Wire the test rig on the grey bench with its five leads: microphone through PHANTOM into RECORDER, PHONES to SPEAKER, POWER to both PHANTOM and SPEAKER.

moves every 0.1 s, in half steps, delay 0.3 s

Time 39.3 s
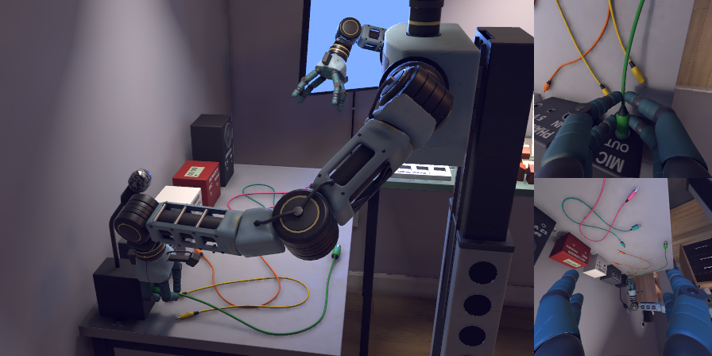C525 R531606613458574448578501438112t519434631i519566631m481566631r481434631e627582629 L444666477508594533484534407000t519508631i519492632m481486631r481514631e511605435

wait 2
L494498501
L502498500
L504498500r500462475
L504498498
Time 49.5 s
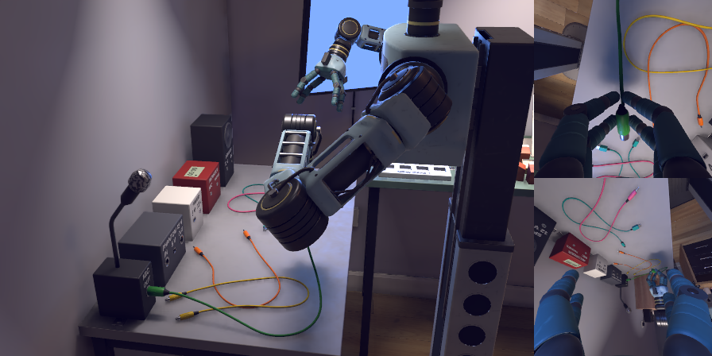C525 R531606613458574448578500438112t519434631i519566631m481566631r481434631e627582629 L507649517501600501404501471001t519505631i519488631m481486631r481514630e507603440

L356522455500412502500
L358542455500416502500
L373564459500424502500
L395578465500436504500
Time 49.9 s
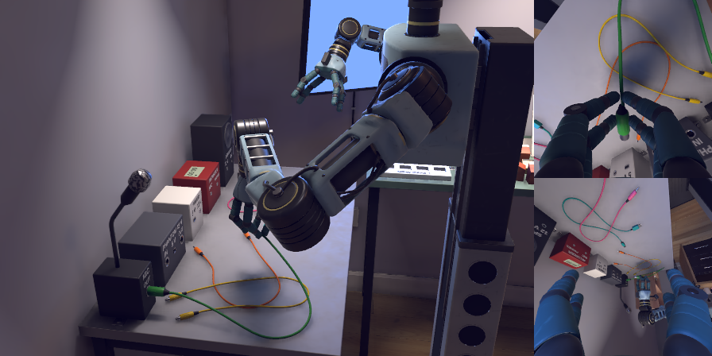C525 R531606613458574448578500438112t519434631i519566631m481566631r481434631e627582629 L483650509501600501431501428001t519505631i519488631m481486631r481514630e507601437

L432572477500458504500
L461554486500476504500
hold
L496514498
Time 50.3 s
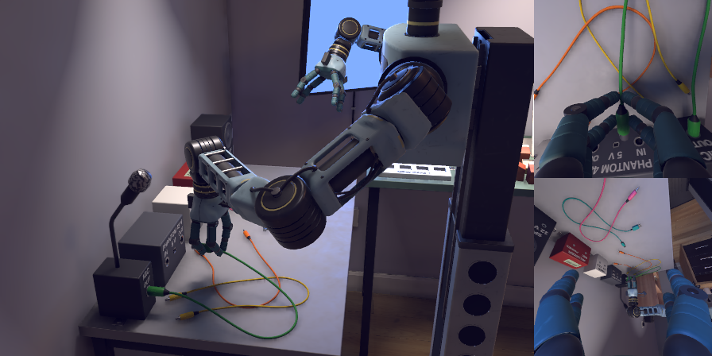C525 R530606613458574448578500438112t519434631i519566631m481566631r481434631e627582629 L463658504502600501464501407001t519505631i519488631m481486631r481514630e506602440

hold
hold
hold
hold
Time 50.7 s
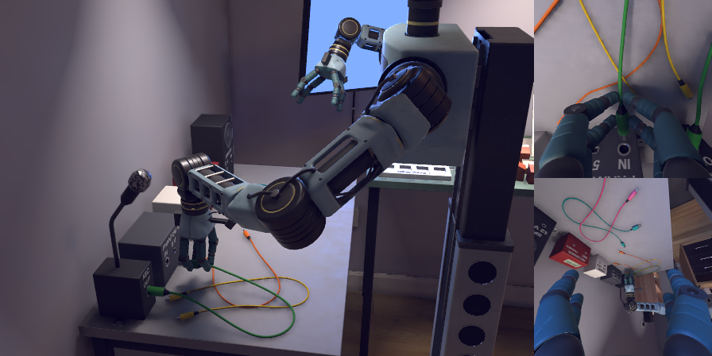C525 R531606613458574448578500438112t519434631i519566631m481566631r481434631e627582629 L458665502500600501474501403001t518505631i519488631m481486631r481514630e506604442

hold
L502498498
hold
L502498500
L502498500
hold
L502498498
hold
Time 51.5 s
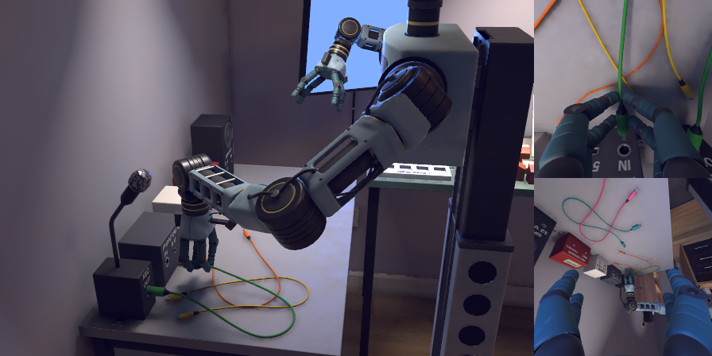C525 R531606613458574448578500438112t519434631i519566631m481566631r481434631e627582629 L458666502500600501474501403001t519505631i519488631m481486631r481514630e506604442

hold
L500498500
L496498502498500500500
L490498503
L484500502
L480500502
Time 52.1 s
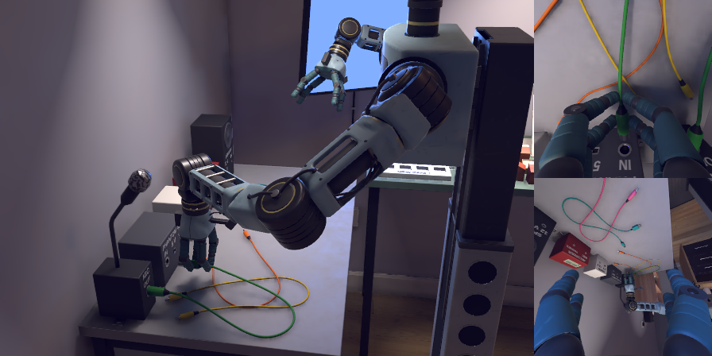C525 R531606613458574448578500438112t519434631i519566631m481566631r481434631e627582629 L458665502500600501474501403001t519505631i519488631m481486631r481514630e506604442

L478498504
L478498504
L478498502
L484498502
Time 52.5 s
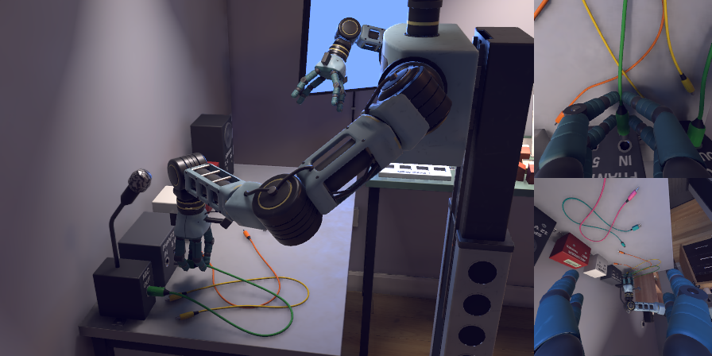C525 R531606613458574448578500438112t519434631i519566631m481566631r481434631e627582629 L455666503500600500474500403001t519505631i519488631m481486631r481514630e504603445

L488498501
hold
hold
hold
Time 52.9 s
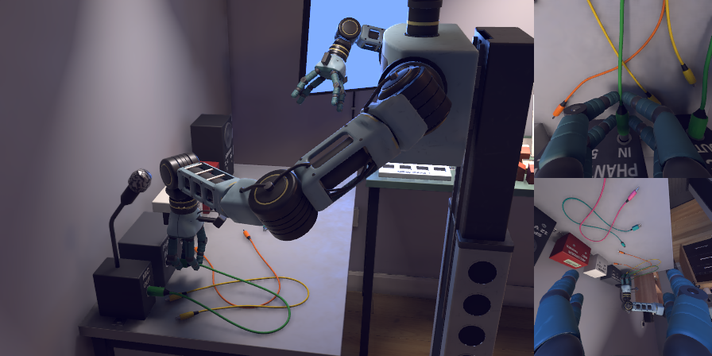C525 R531606613458574448578500438112t519434631i519566631m481566631r481434631e627582629 L452665504500600500474500403001t519505631i519488631m481486631r481514630e503603448

L498498498
L496498500
L490498501
L486498501
L482498502
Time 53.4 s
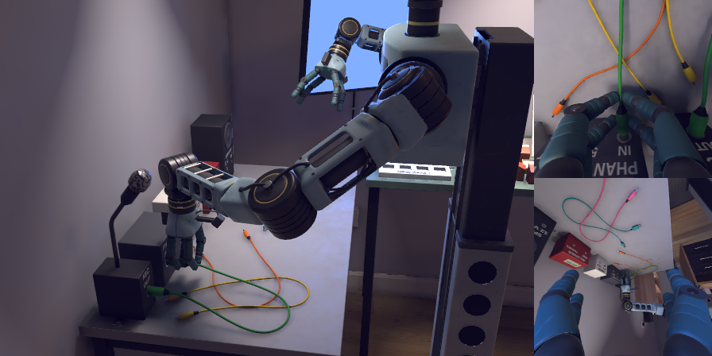C525 R531606613458574448578500438112t519434631i519566631m481566631r481434631e627582629 L451665504500600500474500403001t519505631i519488631m481486631r481514630e503602448

L480498502
L482498502
L484500500
hold
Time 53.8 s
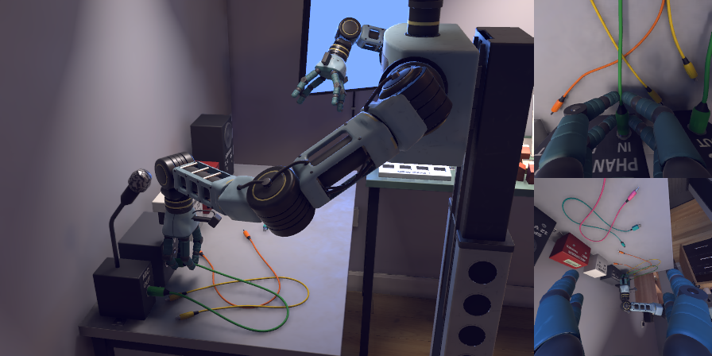C525 R531606613458574448578500438112t519434631i519566631m481566631r481434631e627582629 L449665504501600499474500403001t519505631i519488631m481486631r481514630e502602450

hold
hold
hold
L496498498
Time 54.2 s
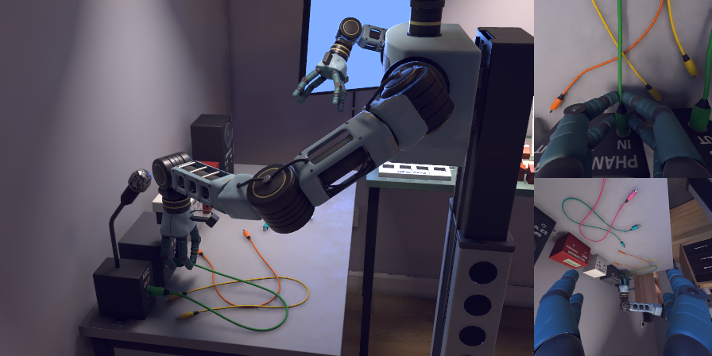C525 R531606613458574448578501438112t519434631i519566631m481566631r481434631e627582629 L448666504501600499474500403001t519505631i519488631m481486631r481514630e502602452

L502498498
L504498496
L506498497
hold
L504498498
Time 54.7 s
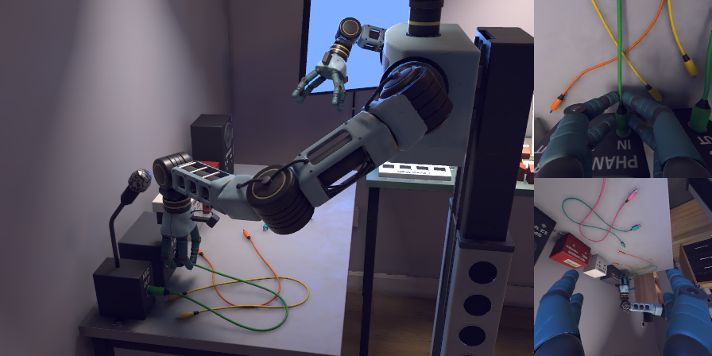C525 R531606613458574448578500438112t519434631i519566631m481566631r481434631e627582629 L448666504500600500474500403001t519505631i519488631m481486631r481514630e502602451

hold
hold
hold
R491502505t500512500i500488500m500488500r500512500 Lt500477485i500534478m500534479r500468480
R476508514 L502498498t500492494i500518490m500518491r500482491
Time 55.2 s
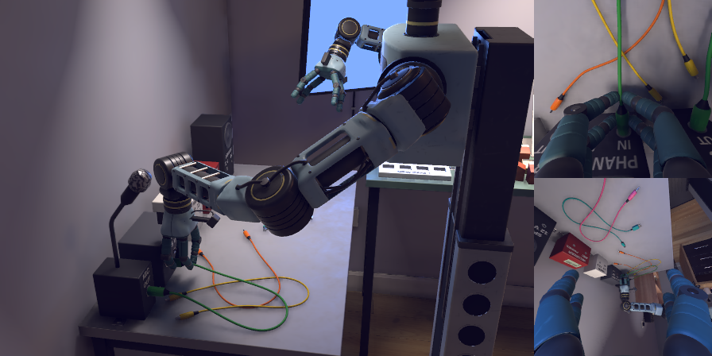C525 R530606613458574448578500438112t519434631i519566631m481566631r481434631e627582629 L448666504500600500474500403001t518505631i519488631m481486631r481514630e502602450

R455516528t500511500i500489500m500489500r500511500 Lt500511499i500497499m500499499r500502499
R440524540502504500500t500510499i500490499m500490499r500510499 Lt500517500i500488500m500491500r500509500
R447530545507520495500t500511500i500490500m500489500r500511500 Lt500519501i500485501m500490500r500510501
R465532545511538489500t500511500i500489500m500489500r500511500 L504500498t500511501m500491500r500509501
R486534539518564482500t500512500i500489500m500489500r500511500e511488495 L506496497t500503500i500495500m500496500r500504500
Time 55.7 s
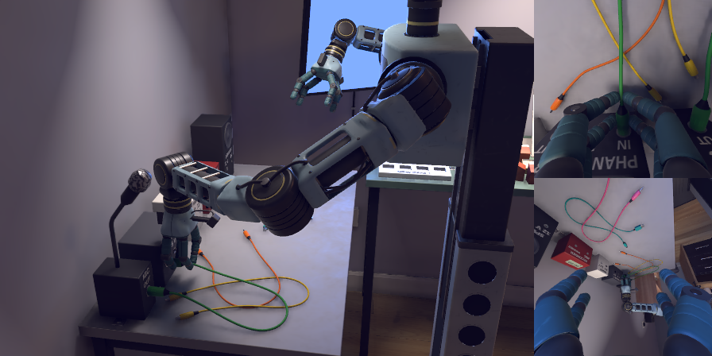C525 R526608616458574447578500438091t519447631i519554632m481554632r481446632e622580635 L449665504500600500474500403005t519510630i519489630m481485631r481516630e502602450

R500532536521584474500t500511500i500489500m500489500r500511500e515484491 L513490493i500499500m500499500r500501500
R505530535519598468500t500512500i500489500m500489500r500511500e506476501 L531468489i500501500m500501500r500499500
R509530535516602463500t500512500i500489500m500489500r500511500e482468516 L550446483
R519530532510604461500t500507500i500488500m500488500r500512500e473472523 L565424470502508504500
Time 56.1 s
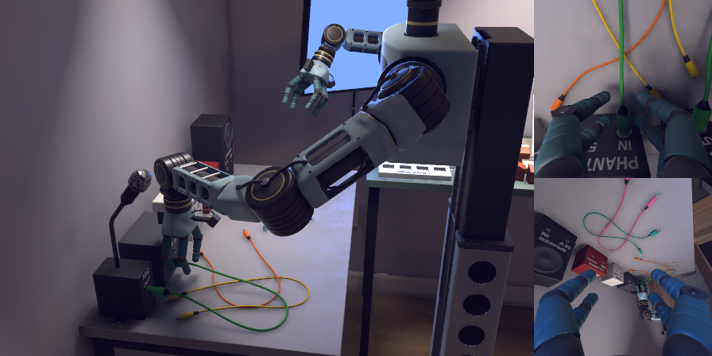C525 R519614624454581463561499421065t519461631i519542631m481541631r481459631e621577636 L449665504500600500474500403032t519524631i519476631m481476631r481525631e502602449

R535532530504606458500t500506500i500493500m500495500r500505500e469478525 L573412453503518508500
R560532526498606458500i500494500m500494500r500506500e476484518 L579404434508538517500
R580532524492606459500t500504499i500495499m500495499r500505499e491486507 L583402418513556525500
R594532524486604460500t500509497i500486496m500485496r500515496e506494497 L584402408519570532500
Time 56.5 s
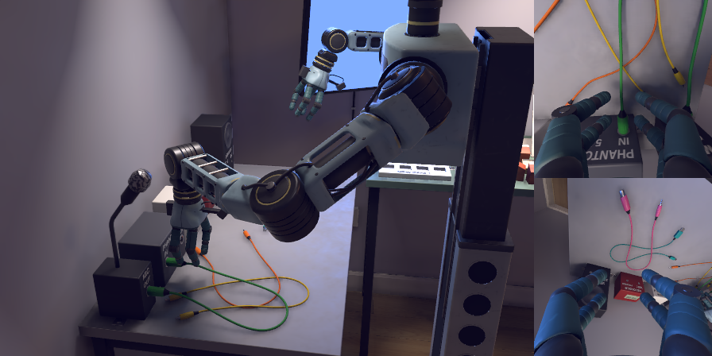C525 R521619630459591493514499401042t519473631i519531632m481531632r481469632e620573637 L455658502499600500473500404031t519524631i519476631m481477631r481524631e504601442

R600532522482602464500t500501500i500498500m500498500r500502500e522500486 L584402404523580532500
R604534523479588470500t500498501 L586402404529584531500
R604534525482568478500 L590402407533586528500
R600532524487542487500 L600404408536584522500e693270439
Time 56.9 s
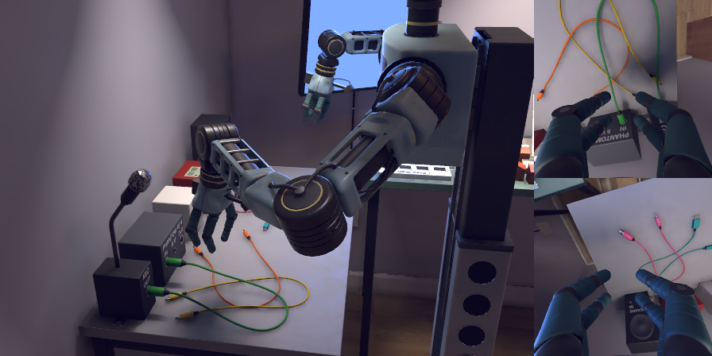C525 R532625636483598508454499411028t519478630i519523631m481523631r481477631e618571639 L468641490486599509448500414031t519524631i519476631m481477631r481524631e515592419

R594530522m500501500r500499500 L608406406536580520500e704308487
R577526518496508498500 L618406403541574516500e711380517
R557520512 L628408404545572513500e700448532
R534510505 L615420421541562508500e656498530
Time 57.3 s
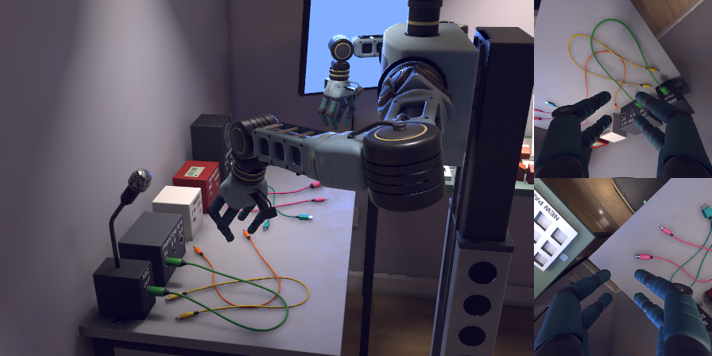C525 R550631640499600502421500439030t519476631i519523631m481523631r481477631e627571632 L483626475481592535413501450031t519524631i519477631m481477631r481524631e543560399

L588440445534548505500e602520522
L551464469522530502500
L524484486510516499500
hold
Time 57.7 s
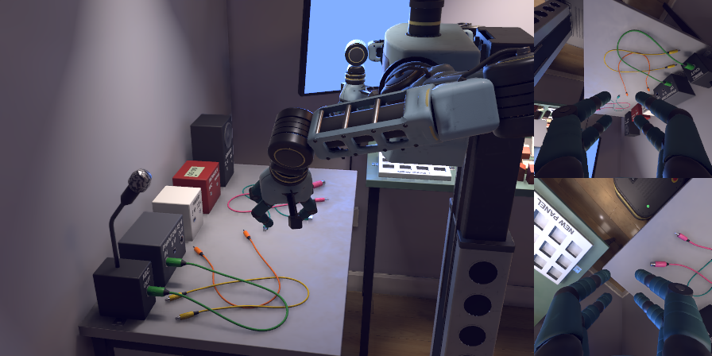C525 R562634642500600500418499442031t519476631i519523631m481524631r481476631e635571624 L507609458496579562400500493031t519524631i519477631m481477631r481524631e581546404

hold
hold
R500500500
hold
